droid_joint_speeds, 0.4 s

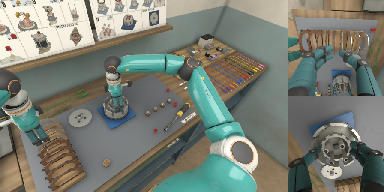R joints 132 52 -91 81 -72 86 69, 579 -102 93, -1 -1 -100, -97 22 0, 70, tips 0 -45 145, 12 42 147, -12 42 147. L joints 153 72 -109 95 -60 87 46, 524 215 186, -1 0 -100, 100 -1 -1, 14, tips 0 16 145, 12 -15 147, -12 -15 147. Torso joints 345. Base. Camera 130 133 692, 50 -47 -73, -60 -79 9

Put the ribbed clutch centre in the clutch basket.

[0.00, 0.00, 0.00, 0.00, 0.00, 0.00, 0.00, 0.40, 0.000, -0.020, 0.000, 0.000, 0.019, 0.000, 0.000, 0.018, 0.000, 0.00, 0.00, 0.00, 0.00, 0.00, 0.00, 0.00, 0.89, 0.000, 0.000, 0.000, 0.000, 0.000, 0.000, 0.000, 0.000, 0.000, 0.000, 0.000, 0.000, 0.000]
